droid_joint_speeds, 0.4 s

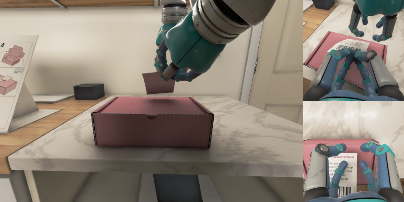R joints 103 27 -74 71 -90 88 20, 547 -21 143, 23 1 -97, -67 -72 -17, 40, tips 0 -27 123, 26 0 123, 0 27 123, -27 0 123. L joints 119 12 -93 103 -116 108 88, 447 -11 154, 83 34 -45, 56 -56 61, 0, tips 0 6 123, 7 0 122, 0 -7 123, -8 0 123. Torso joints 387. Base. Head 4 14. Camera 171 6 159, 97 7 -24, 7 -100 0

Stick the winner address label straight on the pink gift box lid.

[-0.05, -0.22, 0.00, -0.24, 0.15, 0.10, -0.05, 0.68, 0.000, 0.000, 0.000, 0.000, 0.000, 0.000, 0.000, 0.000, 0.000, 0.000, 0.000, 0.000, -0.27, -0.19, -0.06, -0.04, -0.22, 0.17, -0.02, 1.00, 0.000, 0.000, 0.000, 0.000, 0.000, 0.000, 0.000, 0.000, 0.000, 0.000, 0.000, 0.000, 0.004, 0.000, 0.000, 0.000, 0.00, 0.00]
